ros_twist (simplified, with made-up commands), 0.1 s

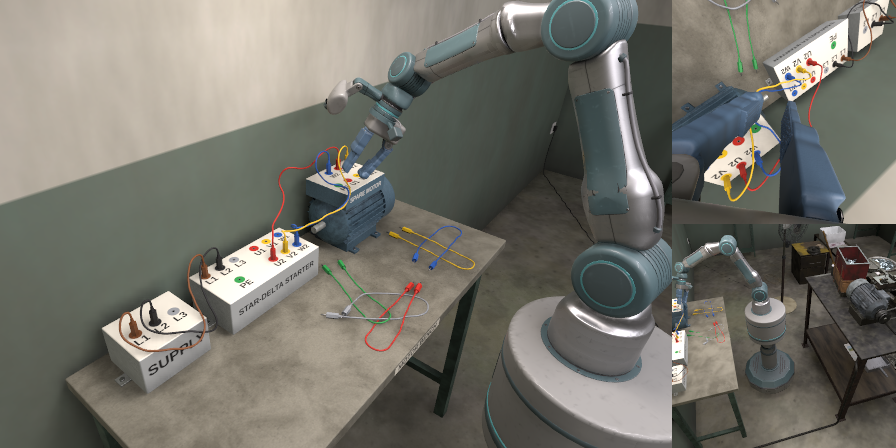R 603 162 289, 19 47 -86, 38 78 51, 27. Base. Camera -196 765 731, 70 -50 -52, -56 -83 4

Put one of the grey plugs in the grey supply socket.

twist: {linear: {x: -0.127, y: 0.125, z: -0.061}, angular: {x: 0.69, y: 0.49, z: -0.65}}
gripper: {position: 0.027}
cmd_vel: {linear: {x: 0.000, y: 0.000}, angular: {z: 0.00}}
